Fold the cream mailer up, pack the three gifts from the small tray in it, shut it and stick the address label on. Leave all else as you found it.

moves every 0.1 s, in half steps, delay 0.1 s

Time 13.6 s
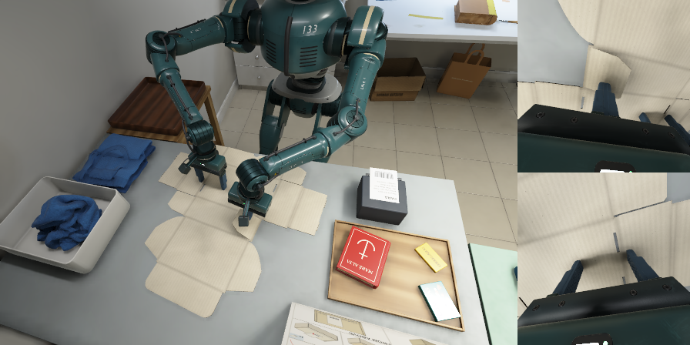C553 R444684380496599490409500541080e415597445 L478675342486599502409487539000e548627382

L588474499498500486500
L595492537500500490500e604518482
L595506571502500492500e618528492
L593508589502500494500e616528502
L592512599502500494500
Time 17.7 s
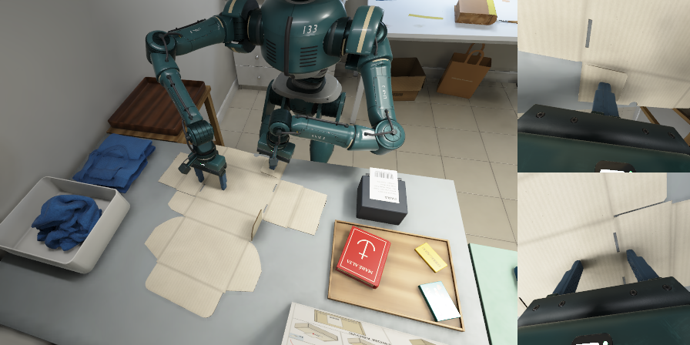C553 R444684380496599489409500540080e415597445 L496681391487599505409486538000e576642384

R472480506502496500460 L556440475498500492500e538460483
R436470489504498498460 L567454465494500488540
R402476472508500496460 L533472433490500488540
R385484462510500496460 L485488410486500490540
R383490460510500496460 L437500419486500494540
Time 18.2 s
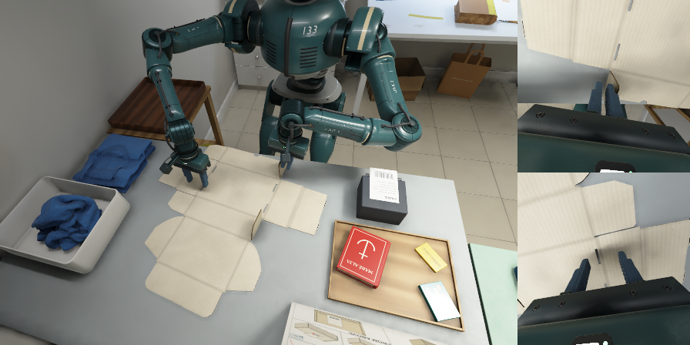C553 R429679377497600493408500539047e412596448 L507669380495600500408495538013e583634380

R391492464510500496460 L409510441486500498540
R416510473508500498467 L391526466488500502540
R444536481 L386544484490500504540
R472548490 L408556495494500504536
R490540496e512520488 L444558501496500502500
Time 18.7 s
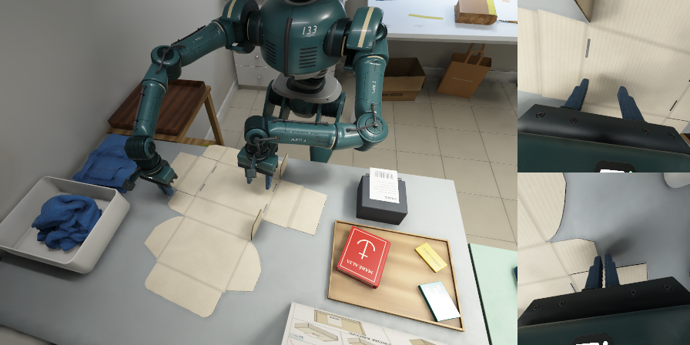C553 R407682370500600500408500539002e417606442 L483675368496599490408500539058e561632380

R500522498 L474554502
L490550502
L496538500
hold
hold
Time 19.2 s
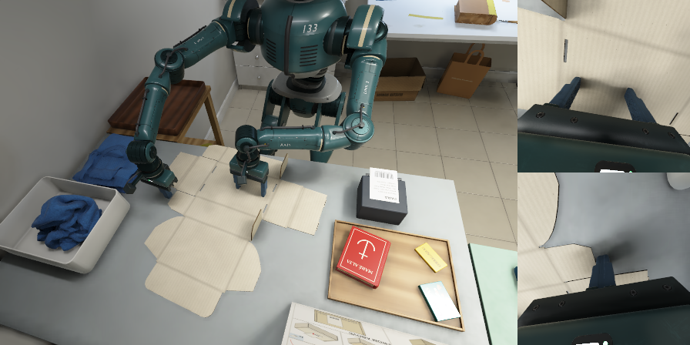C553 R406685370499600499408500539000e419609440 L478682369497599488408502538081e554635383

R508508508
R514504516
R516504514
R514502500500500498500
R510492494498500494500
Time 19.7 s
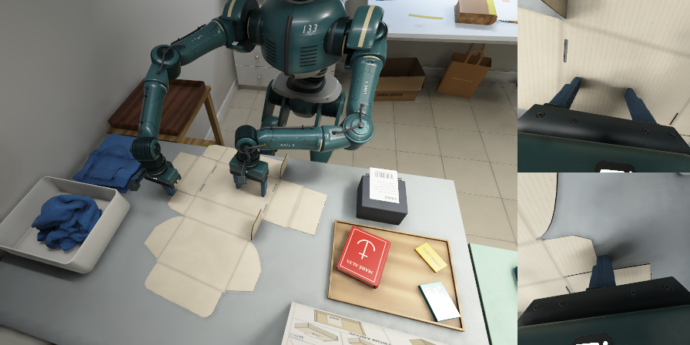C553 R409685373499600499408500539000e416607443 L478682369497599488408502538081e554635383

R510480492496500486500
R514470492488500468500
R520468490479500448500
R526470488473498436500
R534474485473498434500
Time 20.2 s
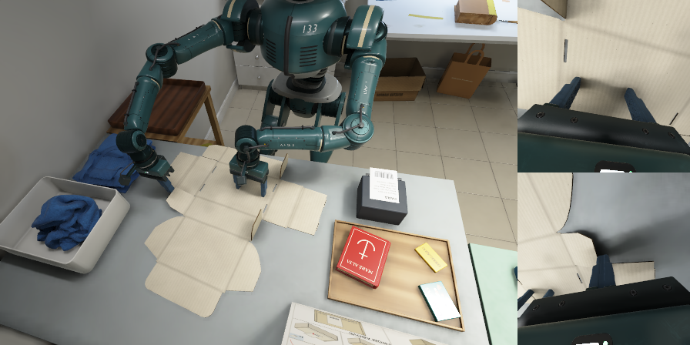C553 R411678372525596488411527538000e411607448 L478682369497599488408502538081e554635383

R546474479477498444500e492530510
R560478473485498462500
R568488469502498500500
R560494473517500536500
R558502471523500554500
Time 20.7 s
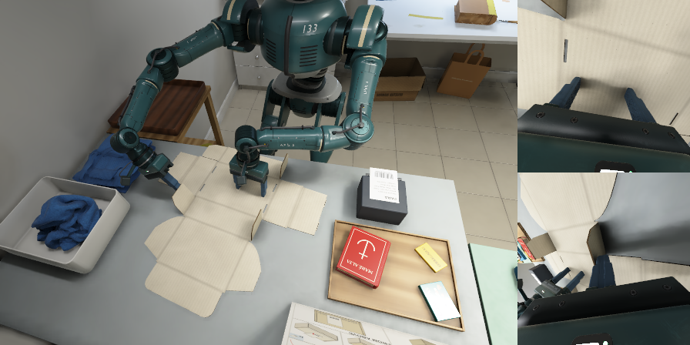C553 R423672367548585479421552533000e409612450 L478682369497599488408502538081e554635383

R554514473523500554500
R550532475517500540500
R544544477510500526500e555500455
R532550484506502512500e541514467
R520546488504500506500e530516480
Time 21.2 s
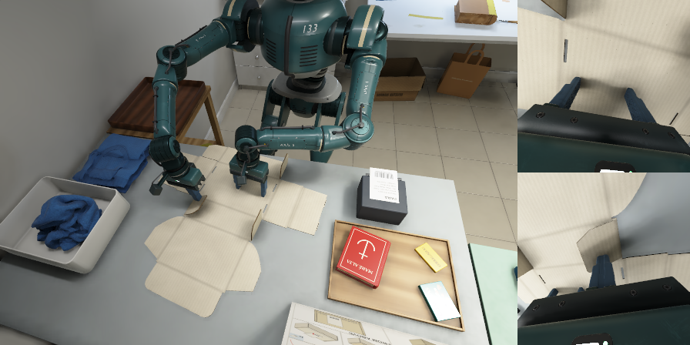C553 R436678361514599493409515538000e423605437 L478682369497599488408502538081e554635383

R508532494
R500510496
R488480502500500500500 L498532500
R472454508500500502500
R446444519502500506500
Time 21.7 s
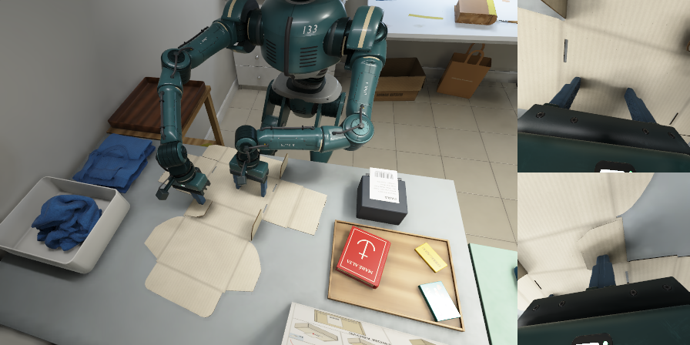C553 R437679361512599494408513538000e426606435 L478682369497599488408502538081e554635383

R431452533506500510500
R437474561506500512500
R459494591504500510500e431454575
R482508616504500506500e429454587
R496510628504502504500
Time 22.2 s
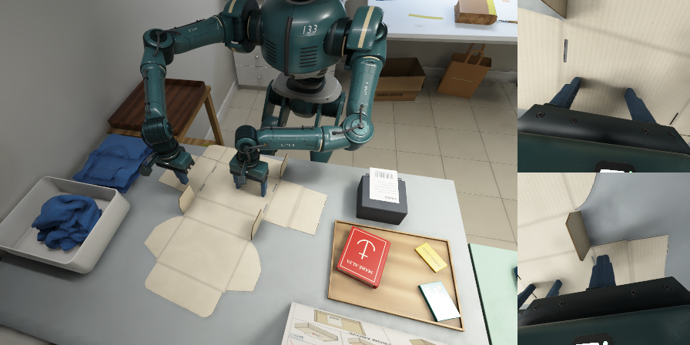C553 R424671377503600497408504538000e413596447 L478682369497599488408502538081e554635383

R504512634504502504500
R506514634504500504500
R508526630e454512599
R508540620504500502500e461526591
R509554588e473542562
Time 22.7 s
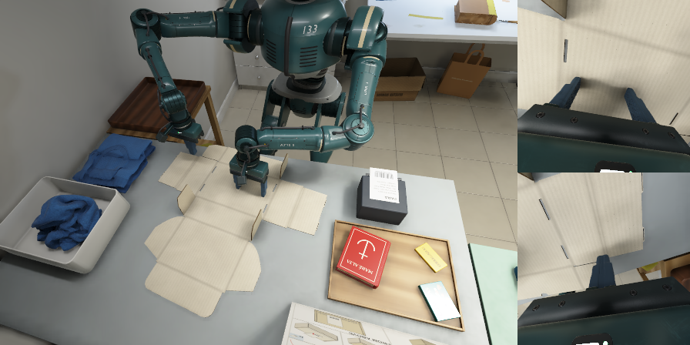C553 R426675412500600498408501539000e398591473 L478682369497599488408502538081e554635383

R509560552e485542532
R504554522
R502538506
R500520498
hold
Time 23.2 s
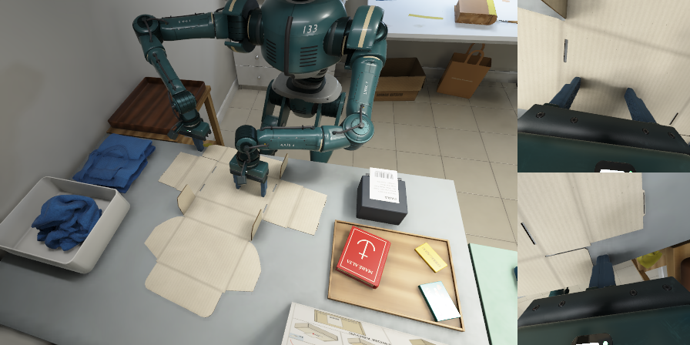C553 R428684422499600499408500539000e394599481 L478682369497599488408502538081e554635383

hold
R508514496
R518508496
R524506492
R522504492
R512494492498500494500
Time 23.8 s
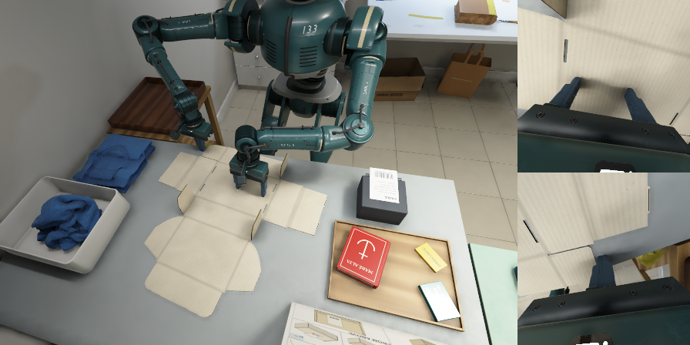C553 R430684422499600500408499539000e395599479 L478682369497599488408502538081e554635383

R510482494494500484500
R514472492485500466500
R520468490479498446500
R526470488475498434500
R530470484473498434500
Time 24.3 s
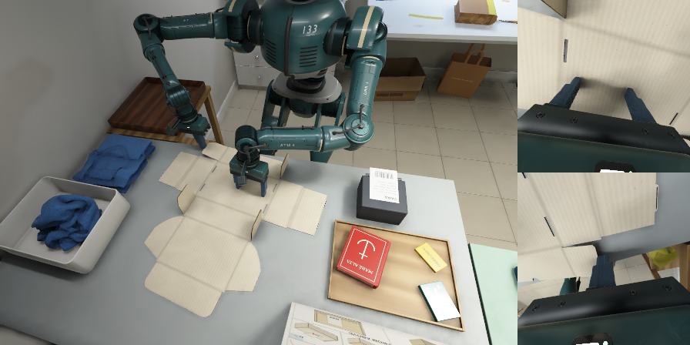C553 R432679421519598491410521538000e393601489 L478682369497599488408502539081e554635383

R544472477475500444500e499522538
R556474471483500462500e500510502
R567486467500500500500e503484450
R571504467517500536500
R562504469523500554500
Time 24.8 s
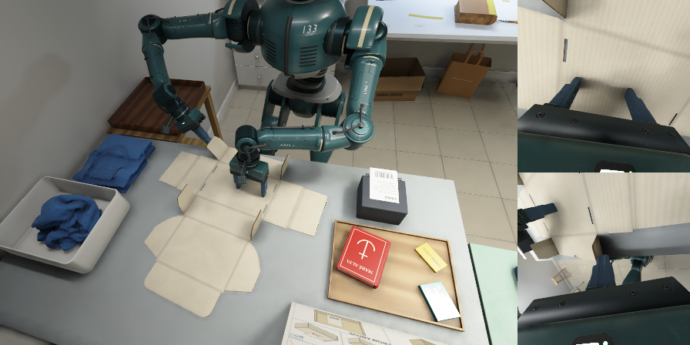C553 R443672417551583478423556532000e392604496 L478682368497599488408502539081e554635383

R554514473523502554500
R550530473517502540500
R544544477510502524500
R532550484506500512500e533504433
R520546490502500506500
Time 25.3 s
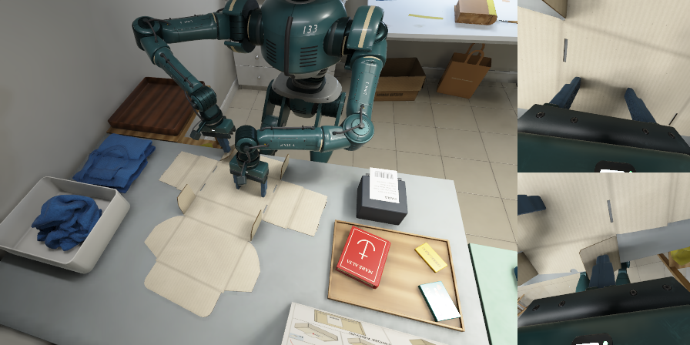C553 R457677410515599493409517538000e401595464 L478682368497599488408502539081e554635383

R510530492
R500508496500500500511
R484482504
R466458513502500500520
R446446519502500504500
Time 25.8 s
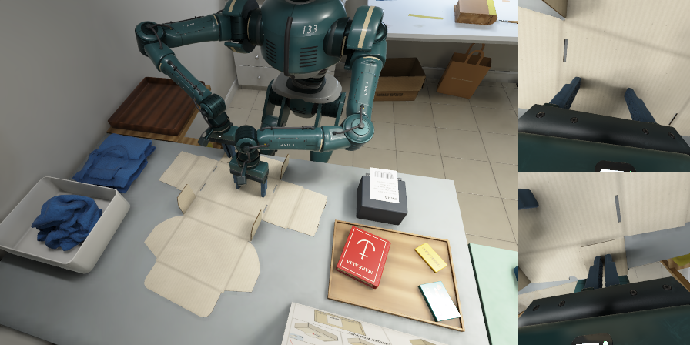C553 R458681410512599494408513538011e403595460 L478682368497599488408502539081e554635383

R434454523504500508514
R428472527506500510500e479480556
R430484527506498510540e483486550
R454482517502480506540e491490534
R482474504502460504540
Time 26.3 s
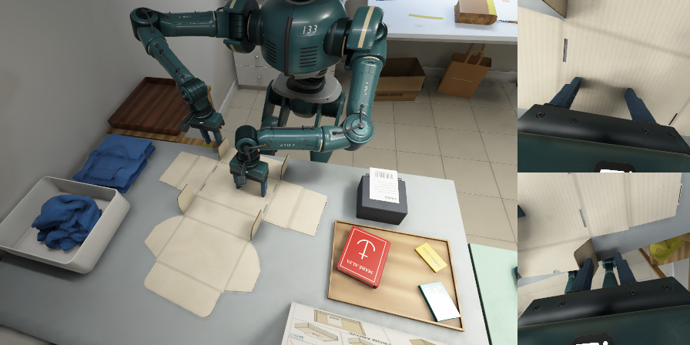C553 R443670417506600497408506538043e398590474 L478682368497599488408502539081e554635383

R502466496500438504540
R508464494500422504540
R510474492500414504540e508488488
R512488490502414504500e510490480
R516498488500414504500e510496478
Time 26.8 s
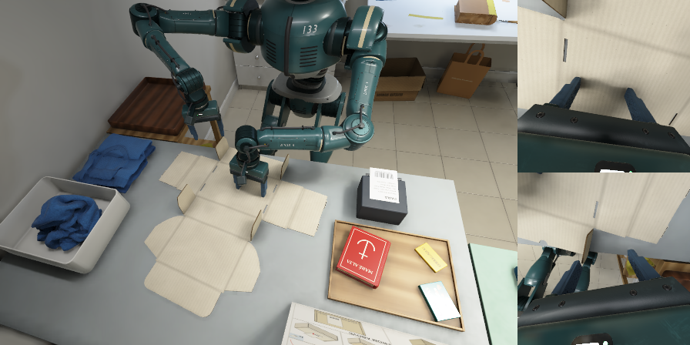C553 R442662417503600499402503482088e398587475 L478682368497599488408502539081e554635383

R520500488500414504500e510500476
R520502488500414504500e510502476
R520502486500418504500e510502476
R516502488500434502500e508498482
R512502490500452502500e506500486
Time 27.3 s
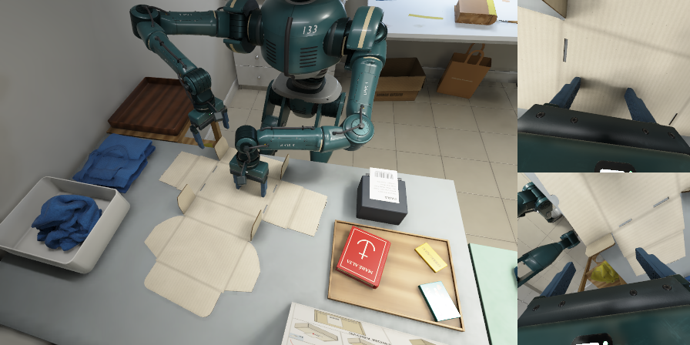C553 R447661414500600499441500419110e401587469 L478682368497599488408502539081e554635383

R506504494500474500500
R500504496500490500500
hold
R498502498
hold
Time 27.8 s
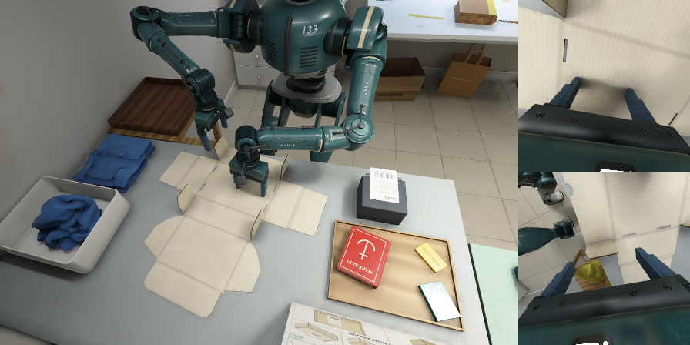C553 R449662414500600499462499408110e401587468 L478682368497599488408502539081e554635383

hold
R498504496
R498504494
hold
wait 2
R498530494502502500500
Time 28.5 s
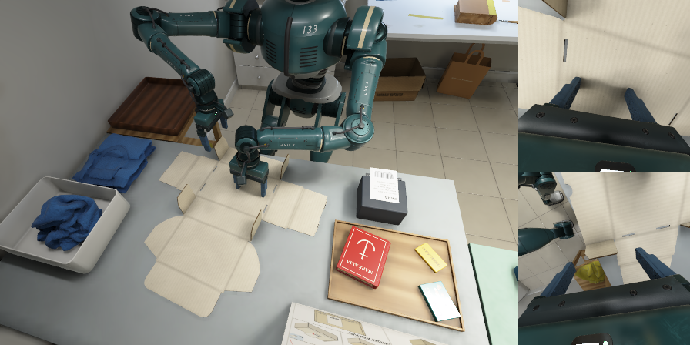C553 R449662413500600499461499408110e401587467 L478682368497599488408502539081e554635383

R498556490
R496564488500502500500
R492550484
R490520476498500500500
R488490468496500500500e506488494
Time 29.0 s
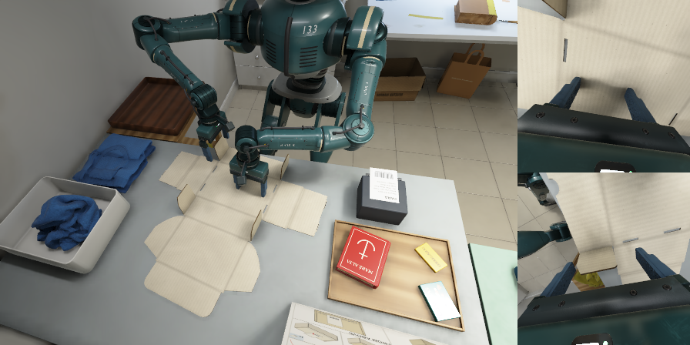C553 R448673411499600499460499408110e402593464 L478682368497599488408502539081e554635383

R483468462494500502500e506478498
R479458454488500506500
R477460444486500506500
R475464436484500506500
R471476430482500508500
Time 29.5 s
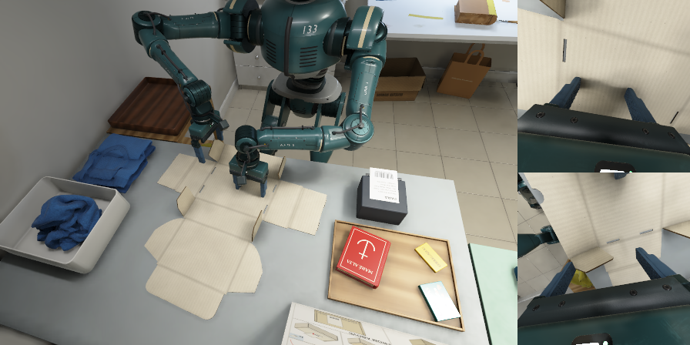C553 R444664401497600492460492409110e403589463 L478682368496599487408502538081e554635383

R469486428480500508500
R471500428480500508500
R471514432480500508500e510504482
R475520442482500508500
R479522458486500506500
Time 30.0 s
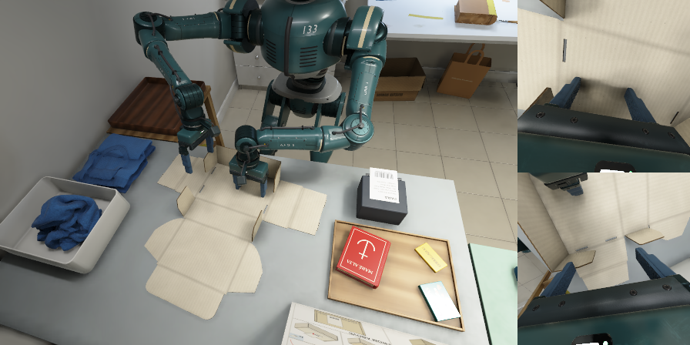C553 R438660385491597478461476411110e406588459 L478682368496599487408502538081e554635383

R494506496500500500500
R502488526514500496500
R494480502522500492500
R477484454522500490500
R465512413510500496500e541520439
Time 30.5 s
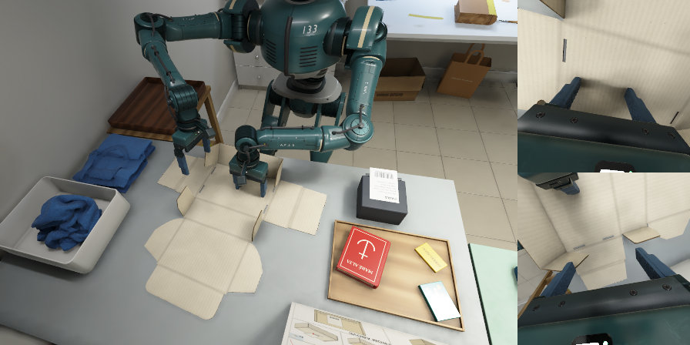C553 R436658383494599486461485409110e407588457 L478682368496599487408502538081e554635383

R456538397492500502500e541532439
R463560413484500506500
R473572442482500508500
R486574472486500506500
R494564492492500504500
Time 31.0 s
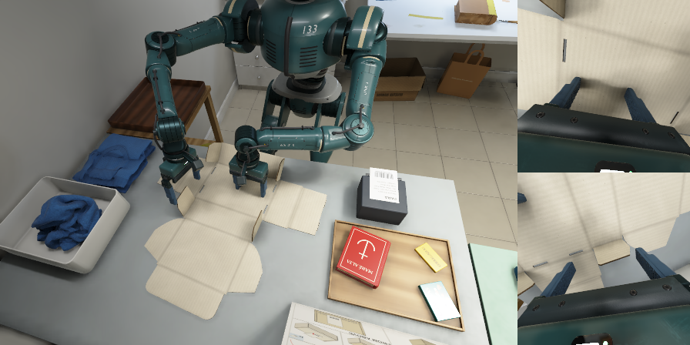C553 R427670363491598480461478411110e415597444 L478682368496599487408502538081e554635383

R504536510
R510504526502500500500
R515482540512500496500e488476516
R519470546522500492500e494474512
R523462552532500486500e500476506
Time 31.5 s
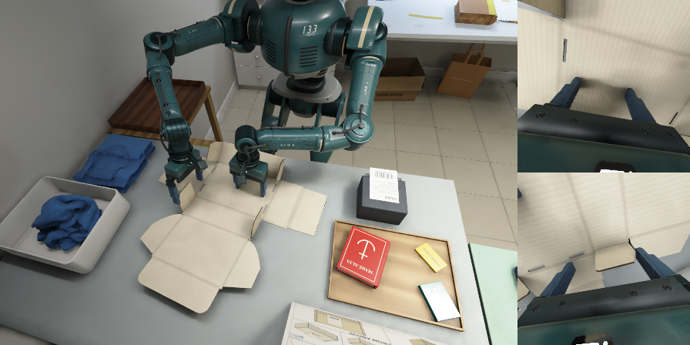C553 R429672368491598480461478411110e413598446 L478682369496599488408501539081e554635383

R527458558538500481500
R531468570546498479500
R533480575548498479500
R533498577544498483500
R531514576536500485500e492506508
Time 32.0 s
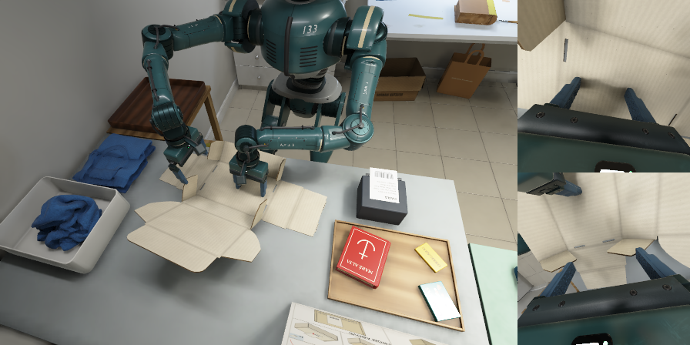C553 R435660382505599509460511409110e413593447 L478682369496599487408502539080e554635383

R527528568528500488500e490508508
R521534554522500492500
R510538532506500500500
R500538512492500506491
R494532496496500502500
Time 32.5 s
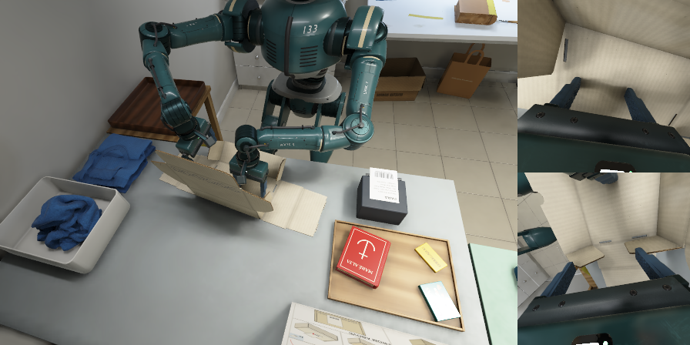C553 R441662395508598518461520410109e410593451 L478682369496599487408502539080e554635383

R492524488508500496482
R494526484510500496500
R494526484508500496484
R492526480504500498500
R492528482500500500487
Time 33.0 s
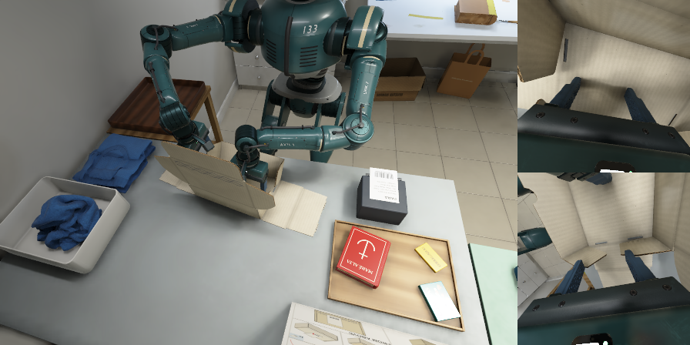C553 R440664392509597520461522411072e411594449 L478682369496599487408502539080e554635383

R490532478492500504500
R492532482490500504500
R492532486
hold
R492532492502498500500
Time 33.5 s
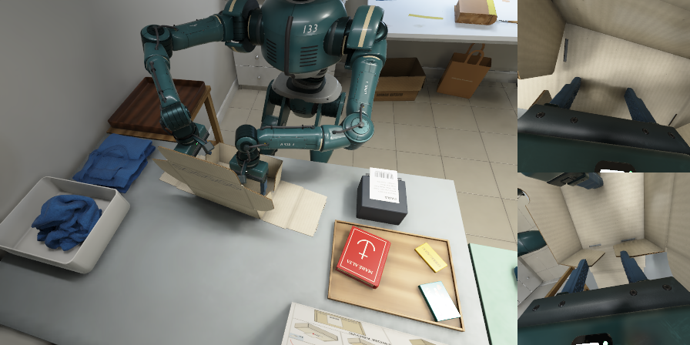C553 R439664389507599514460515410059e411595449 L478682369496599487408502539080e554635383

hold
hold
R494542488494500504489
R492550486484500506478
R492552490486500506500
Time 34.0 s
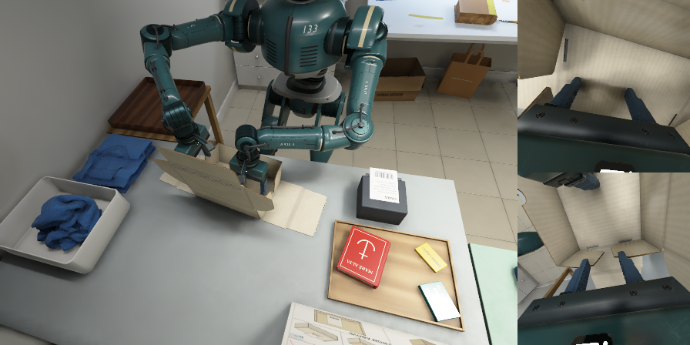C553 R439665388504600509460509409043e411594450 L478682369496599487408502539080e554635383

R494546494490498504500e494506506
hold
R496546498
R494546500504500500500
hold
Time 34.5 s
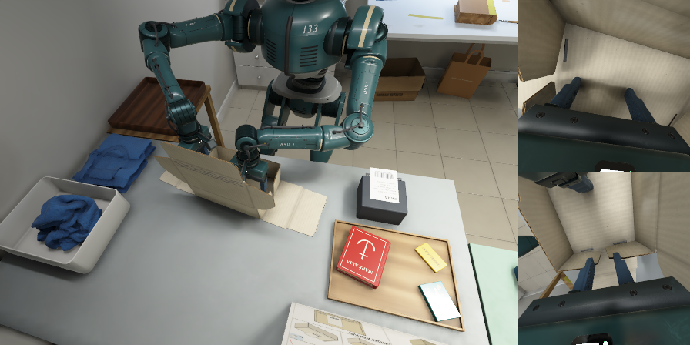C553 R439666387501600500460501408034e409593452 L478682369496599487408502539080e554635383

hold
L500498500e508494496
L502460498504500502460e508474488
L508412492502500504460
L522386488502500502460
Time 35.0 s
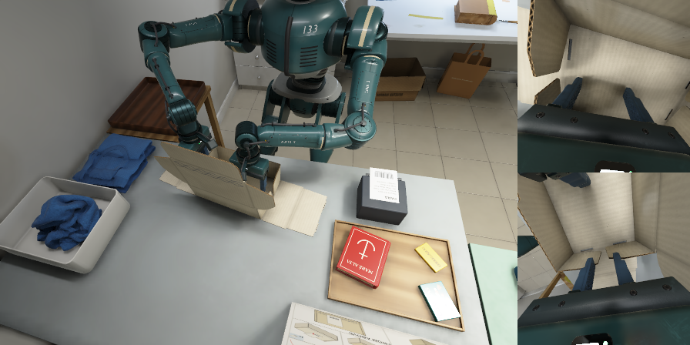C553 R439666387501600500460500408034e409593452 L478676369496599488408501539071e554633382

L552398473504500500460
L577428459504500498460e570456477
L601466444504502498460e596458479
L613492438504502498461
L621504436506502496500
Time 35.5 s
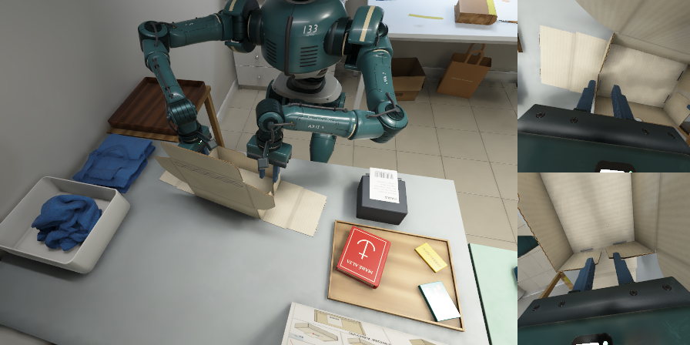C553 R439666387501600500460500408034e409593452 L497656361495599490408500540026e568621376

L619508436
L615522434504502496500
L605544436506502496500
L581580445508500496500
L553606455510500496500e526526514
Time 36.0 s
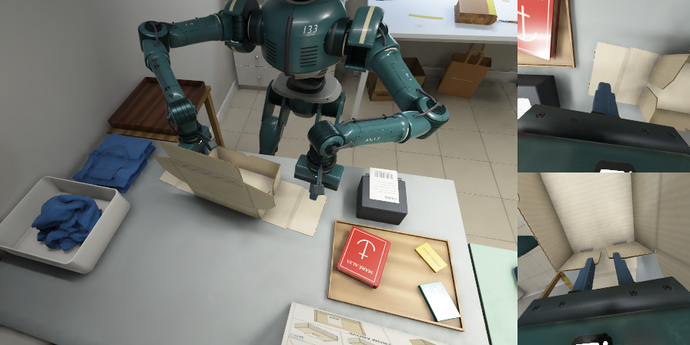C553 R439666387501600500460500408034e409593452 L527662346497600494409500541000e594622379

L531608468510500494500
L518588476
L506562486502500498500
L500542492
L496522496
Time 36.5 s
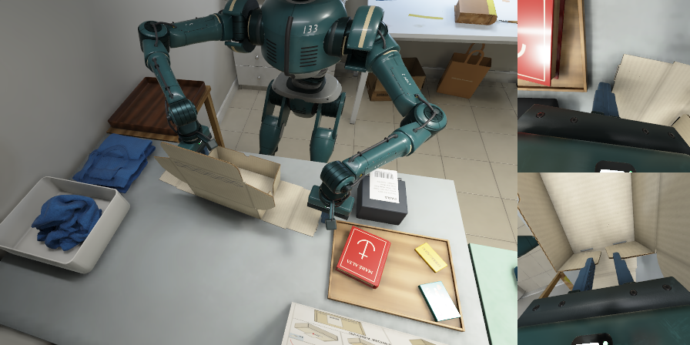C553 R439666387501600500460500408034e409593452 L535683340500600500409500541000e596628381

hold
hold
L492508500
L486504502
L482504504
L482500502502500502500
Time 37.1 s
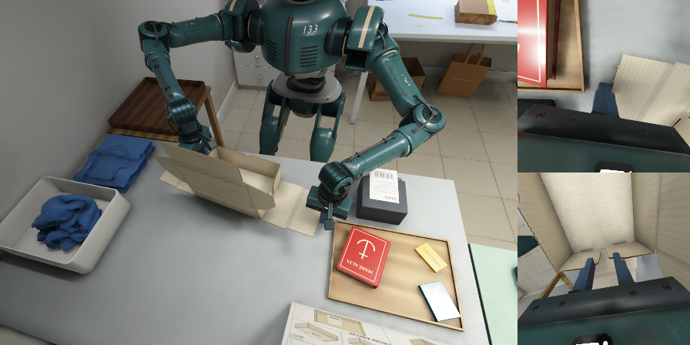C553 R439666387501600500460500408034e409593452 L533683340500600499409500541000e596629381

L488490500506500508500
L486480500510500520500
L482472502517500540500
L476468504521498556500
L466464509517496562500
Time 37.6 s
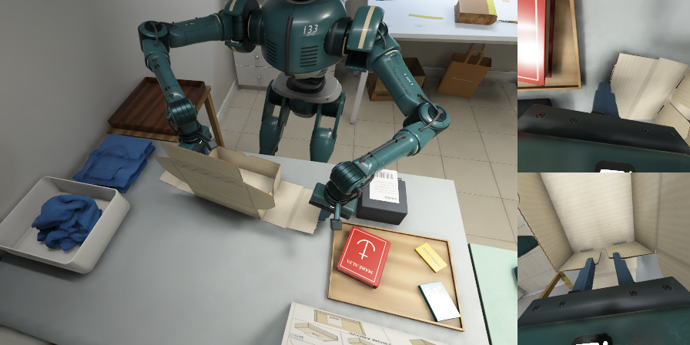C553 R439666387500600500460500408034e409593452 L532678341481598507411480540000e599629383

L458462513509494558510
L454468515499492544500
L456478515492492526523e530502518
L466486511488490514500
L472490508486490508519
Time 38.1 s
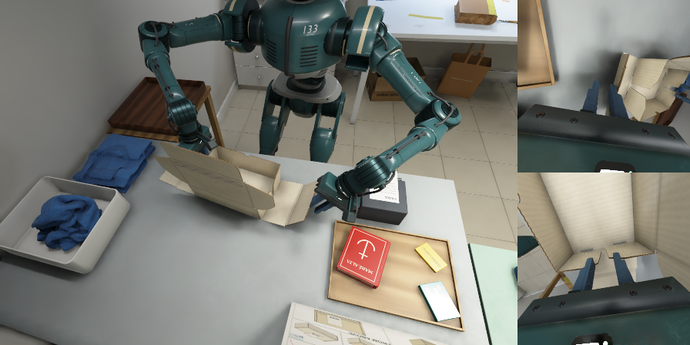C553 R439666387501600500460500408034e409593452 L524670345446584506422448535022e610632388

L476492506486490508500
L472492508486490508519
L472496508486492506500
L474496506486492504519
L474494506488494502500
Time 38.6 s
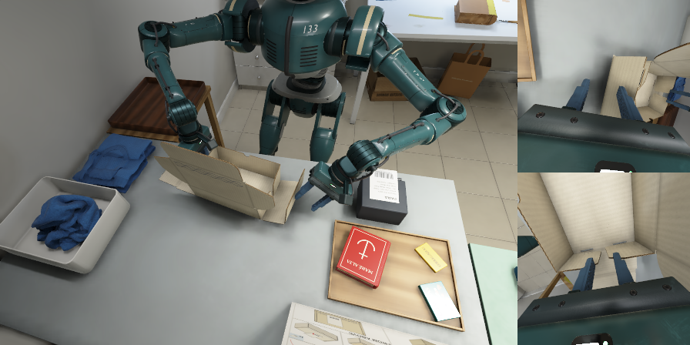C553 R439666387501600500460500408034e409593452 L518667347441580489422448535055e614632391

L474492508490494500519
L470490508492496500500
L466488511496498498517
L456484515498500498500
L446484521500500498506
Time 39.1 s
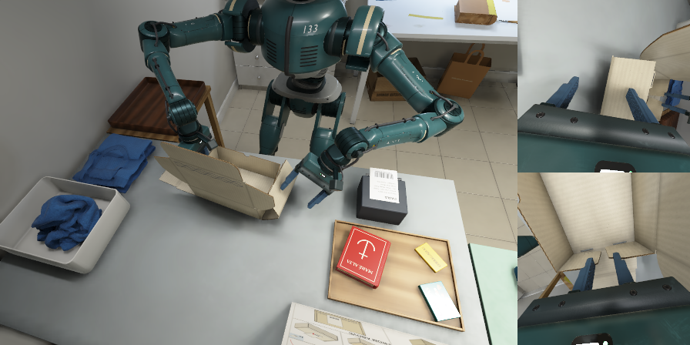C553 R439666387501600500460500408034e409593452 L512663350441578480421450535090e612632390

L432494527
L422506531502502498490
L426522529500502496500
L436532523496500490480
L452540517492500476500e432500479
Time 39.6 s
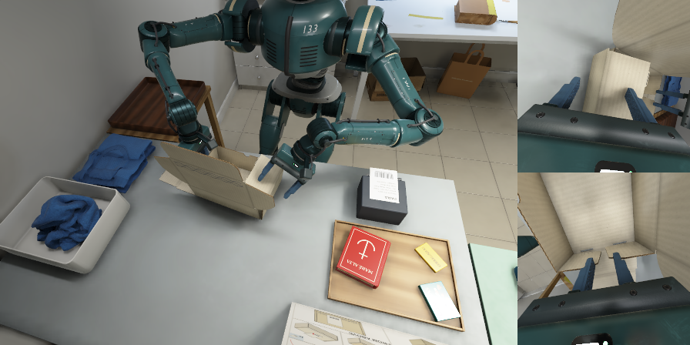C553 R439666387501600500460500408034e409593452 L495663358442579479420451536078e599636385

L462542511485502462487
L474542506479502448500
L484546502475500440489
L498546496475500442500
L506546492479500452490
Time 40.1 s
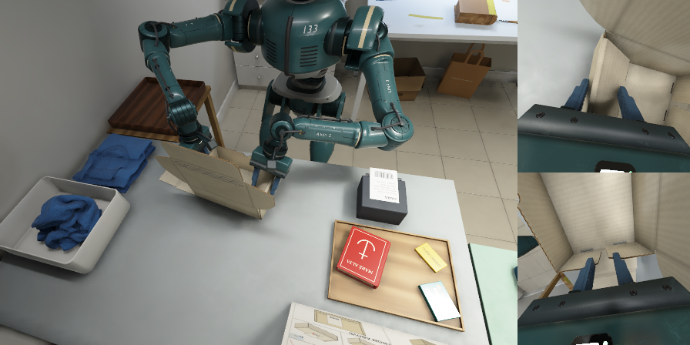C553 R439666387501600500460500408033e409593452 L488671360477590464409493540051e577634380

L512538490488500470490
L512526490498502490490
L510516492504502504460
L506506492508500512500
L504496494508500514500
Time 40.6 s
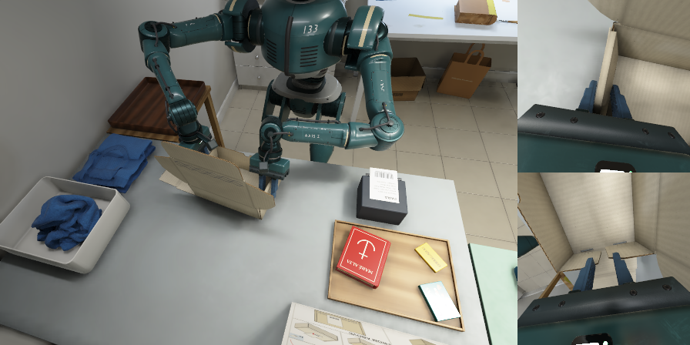C553 R439666387501600500460500408033e409593452 L492676359490590457409509541023e571633379

L504494494506500512500
L500498494504500508500
L500496494
hold
hold
